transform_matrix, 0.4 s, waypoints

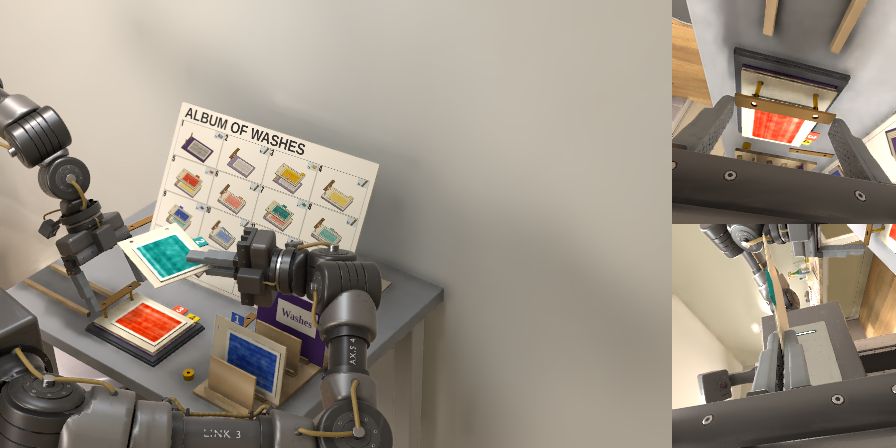R 431 -92 212, -56 83 0, 0 0 -100, 4. L 408 117 60, 7 -43 -90, 99 16 0, 95. Camera -325 -1206 1136, 57 61 -54, 72 -69 -2
right matrix: 0.828 0.002 -0.561 0.431 0.561 0.004 0.828 -0.092 0.004 -1.000 0.002 0.212; gripper: 0.004
left matrix: -0.147 0.987 0.068 0.408 0.888 0.162 -0.430 0.117 -0.436 -0.003 -0.900 0.060; gripper: 0.095

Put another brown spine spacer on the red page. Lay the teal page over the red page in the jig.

right gripper: 0.000
left matrix: -0.148 0.987 0.069 0.409 0.888 0.163 -0.430 0.117 -0.436 -0.003 -0.900 0.057; gripper: 0.092
